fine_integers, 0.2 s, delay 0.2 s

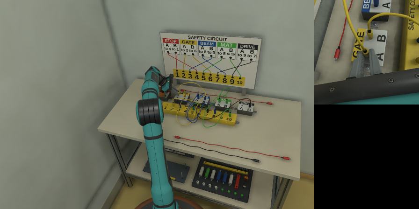R 792 180 68, 22 -61 -76, -94 -34 0, 13. Base. Camera -440 -353 1150, 66 38 -66, 39 -91 -14
79205,18013,6814,21515,-15077,7909,1254,0,0,0

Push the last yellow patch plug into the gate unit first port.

79213,17974,5284,21525,-15082,7865,0,9,7,0
